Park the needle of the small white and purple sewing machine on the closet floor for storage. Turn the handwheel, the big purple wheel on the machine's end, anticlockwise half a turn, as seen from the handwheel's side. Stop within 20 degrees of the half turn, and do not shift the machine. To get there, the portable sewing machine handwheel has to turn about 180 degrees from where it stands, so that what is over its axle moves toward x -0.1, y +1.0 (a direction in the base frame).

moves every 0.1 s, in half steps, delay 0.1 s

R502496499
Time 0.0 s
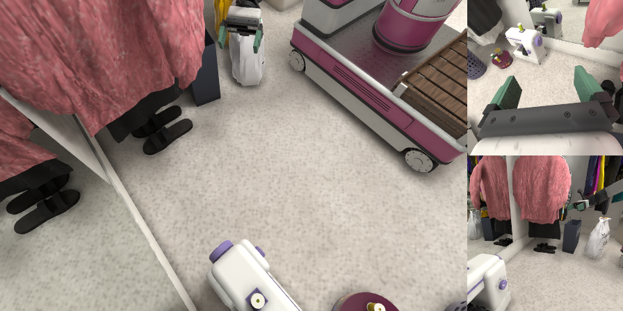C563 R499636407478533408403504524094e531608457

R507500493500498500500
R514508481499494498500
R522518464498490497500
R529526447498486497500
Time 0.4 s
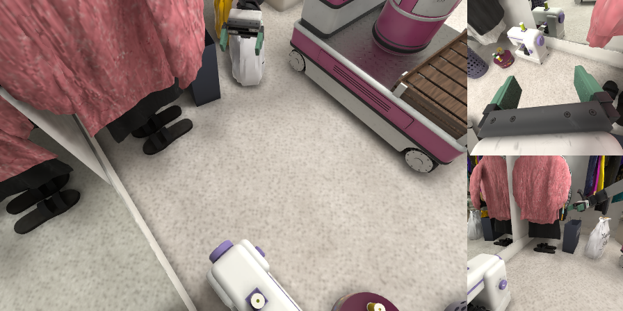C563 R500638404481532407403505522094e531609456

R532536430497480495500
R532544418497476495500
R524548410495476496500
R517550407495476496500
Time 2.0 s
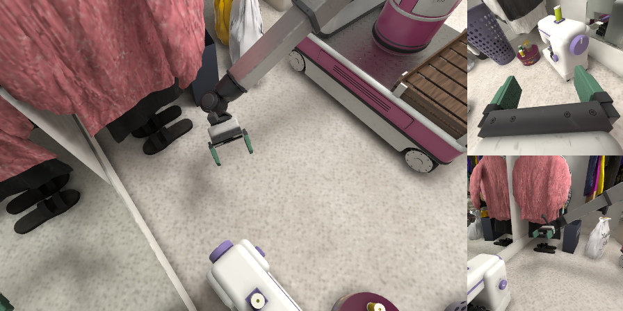C563 R495679335537518409407513465094e498655393

R450546423492486498500
R447546425493486497500
R445544426493486497500
R445544426492484498500
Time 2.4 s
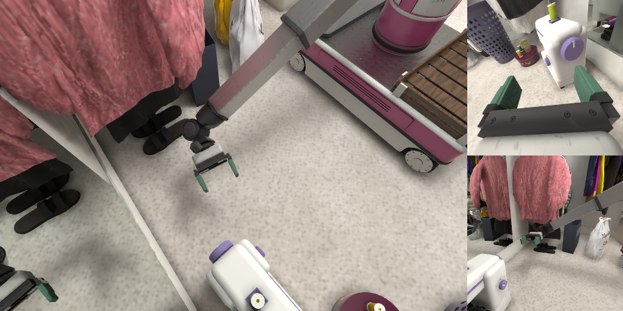C563 R485689319546513412411512455094e482668376

R449544424492484498500
R450544423492484498500
R459540424491482497500
R469536429491482497500
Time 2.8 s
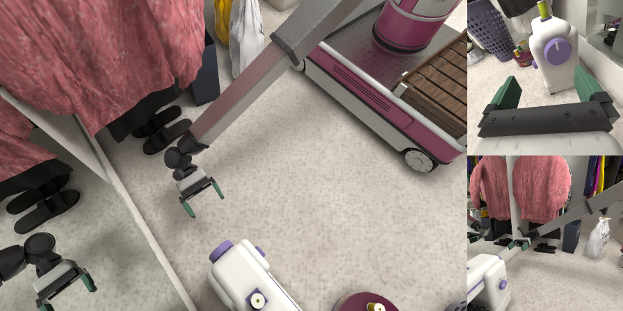C563 R474699303556507418418511444094e466681358

R485528438492484498500
R495520450493486497500
R502512463496490498500
R505508475496494498500
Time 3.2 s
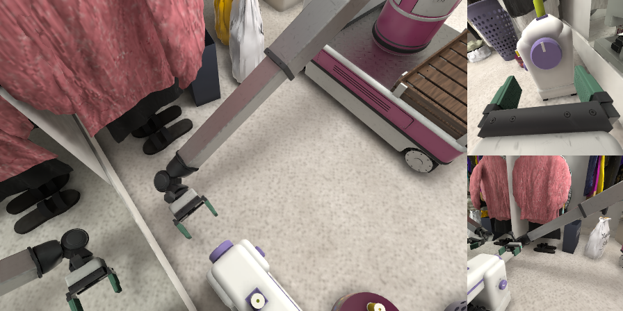C563 R471705291566501425425509435094e457691342

R507502486497496499500
hold
hold
hold
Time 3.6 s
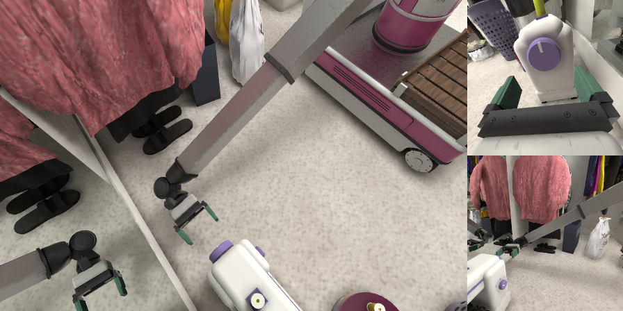C563 R472706289567500426426509433094e457693338

hold
hold
R500494500
R500492500
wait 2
R502496499
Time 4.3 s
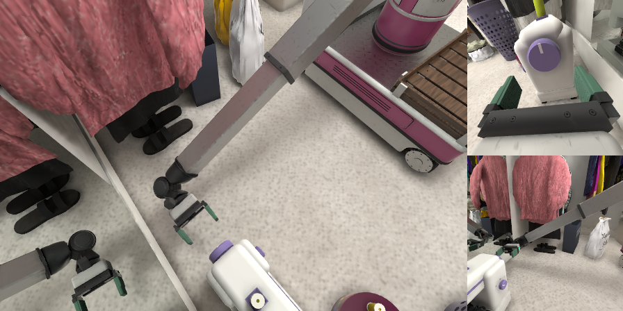C563 R472706289567500426426509433094e457693338

R511494491
R520494479
R529492468
R535492462500502500500
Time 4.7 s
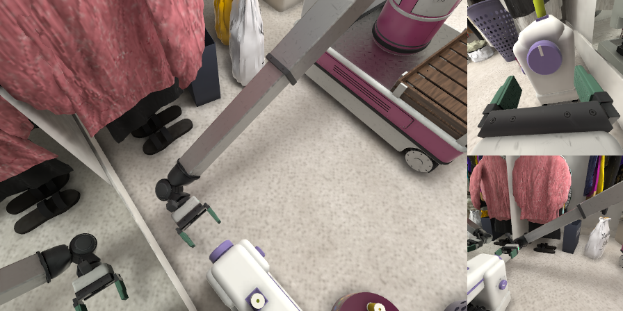C563 R475706286567500426426509433094e458692336

R541492458
R541494458
R535494462
R528496469
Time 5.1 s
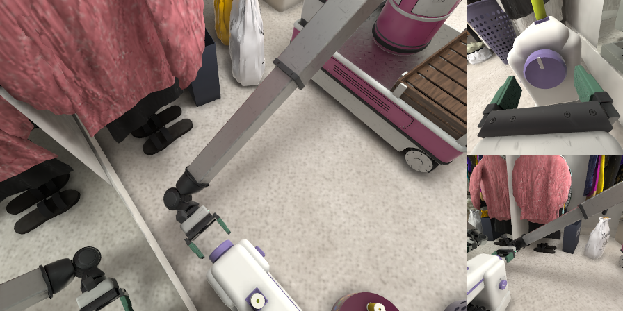C563 R483705277567500426426509434094e466692329

R522496476
R517496482
R509496489
R506496494
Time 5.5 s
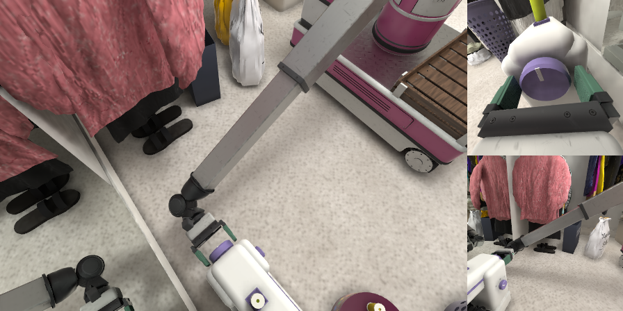C563 R487705273567500426426509434094e470692324

hold
R502496499500500500460
R502496499500500500460
R502496499500500500460
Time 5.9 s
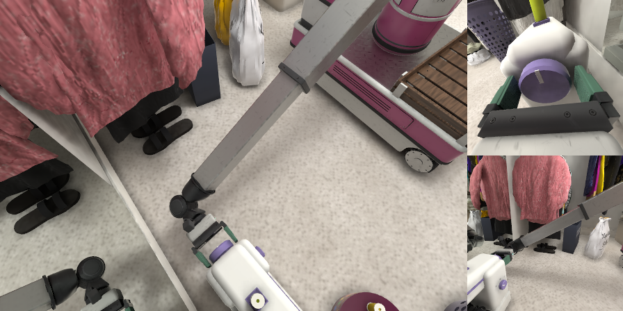C563 R488705272567500426426509433079e471692323

R500496500500500500460
R500496500500500500490
R500496500500500500490
R500496500500500500490
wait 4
R500496500492500510500
R500496500481500522500
R500496500468500538500
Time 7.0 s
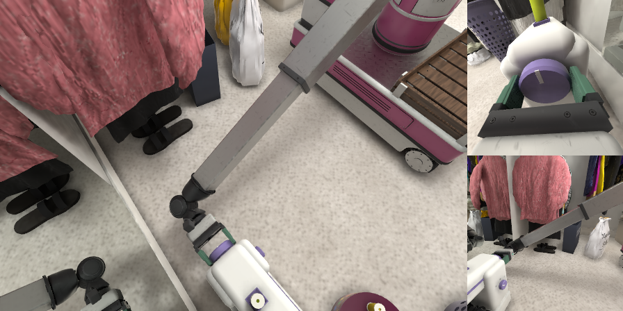C563 R488705272567500426426506433079e471692323

R500496500457500551500
R500496500444500564500
R500496500436502574500
R499496498431502580500
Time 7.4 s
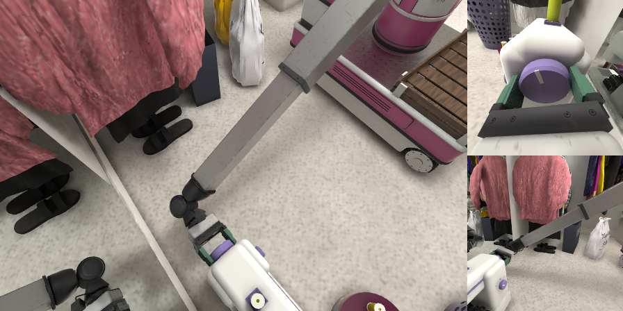C563 R488705272567500426431462438079e471692323

R499496498429502581500
R499496498429502581500
R499496498430500578500
R499496498430500578500
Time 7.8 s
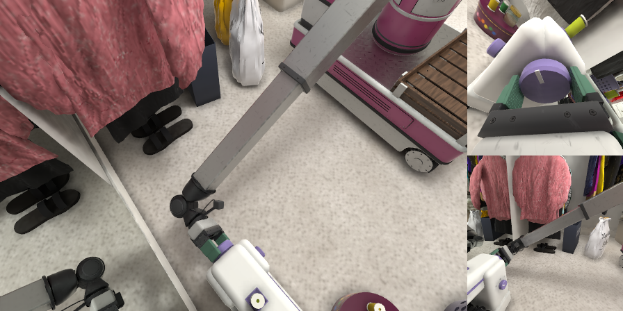C563 R488705272567500426469409472079e471692323

R499494498428500580500
R499494498428500580500
R499494498428500580500
R499492498428500580500
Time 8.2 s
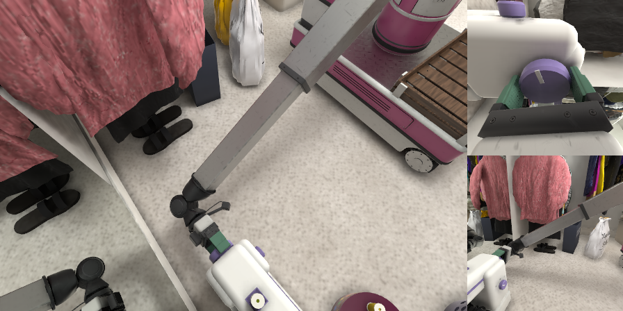C563 R488705272567501426524405521079e471692323

R499492498430500578500
R499492498437500571500
R499492498446500560500
R499492498457500548500
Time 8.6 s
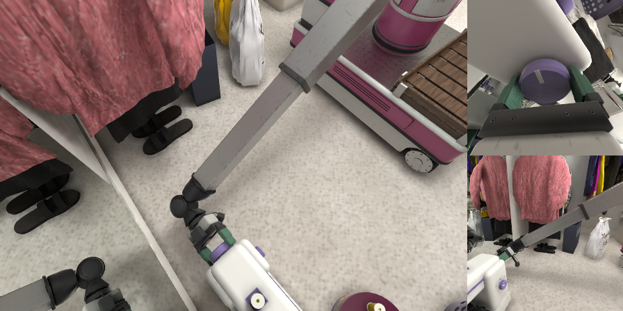C563 R488705272567501425565450557079e471692323

R499492498467500537500
R500490500475500527500
R500490500483500518500
R500490500491500508500
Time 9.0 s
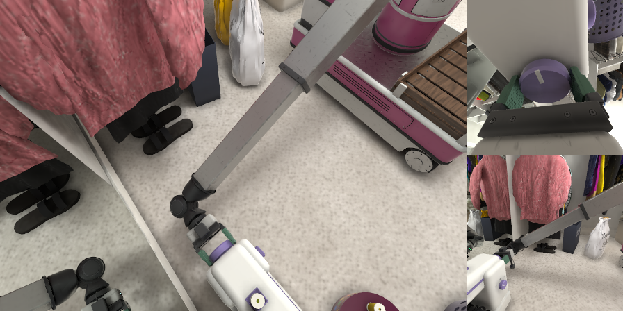C563 R488706272566501425574486566079e471692323

hold
hold
R500496500500500500500
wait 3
R500496500500500500515
hold
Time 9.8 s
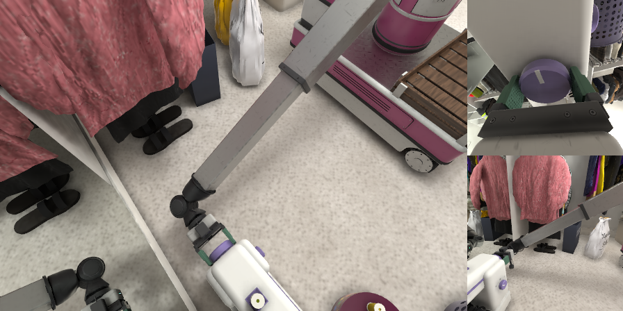C563 R488706272566501425575491566079e471692323

hold
hold
hold
R496496508
R487492516
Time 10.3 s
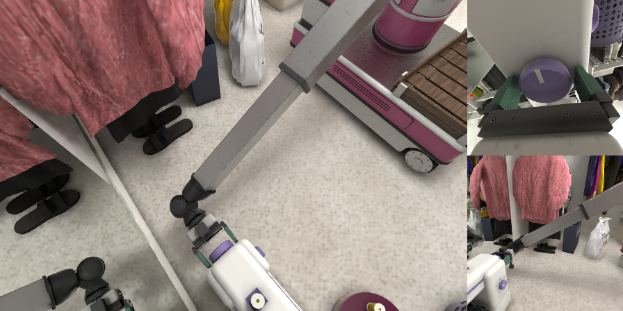C563 R488705272566500425575491566094e471692323

R472492531
R464494543
R459494557
R457490565
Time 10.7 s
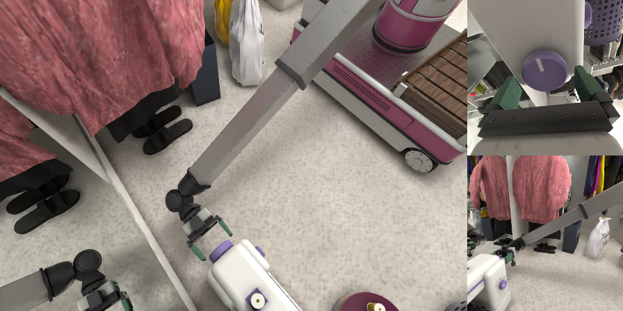C563 R482705278566501425575491566094e466691328

R461486564
R474486554
R485486539
R492488527
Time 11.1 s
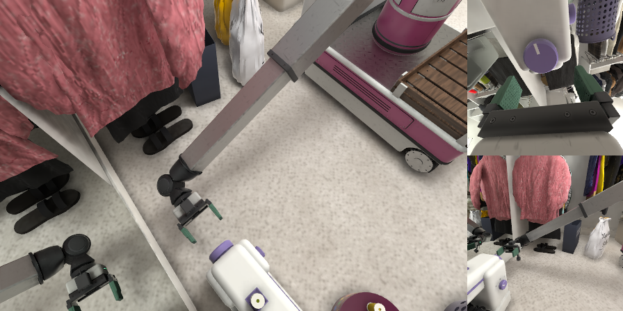C563 R475703290566501425575491566094e460690340

R497492514
hold
hold
hold
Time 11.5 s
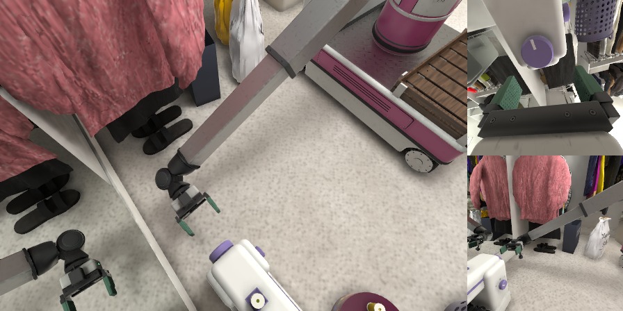C563 R474702294566501425575491566094e459689343

hold
hold
hold
hold
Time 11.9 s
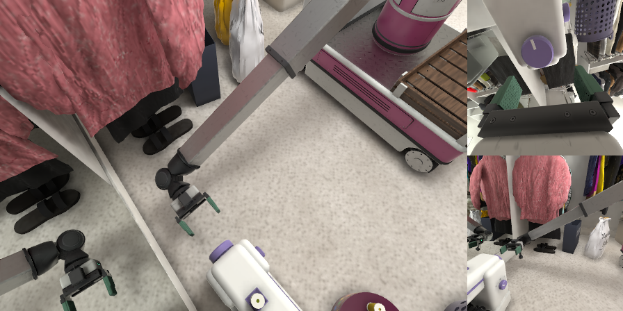C563 R474702294566501425575491566094e459689343

hold
hold
hold
hold
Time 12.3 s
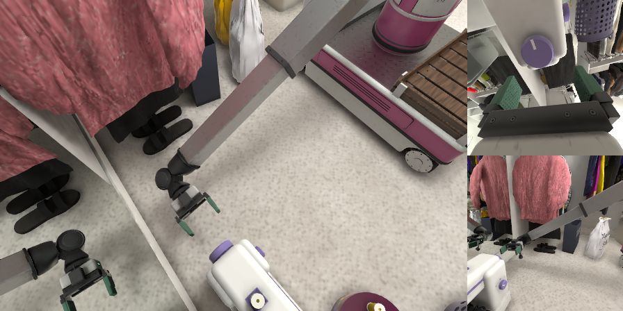C563 R474702294566501425575491566094e459689343

done
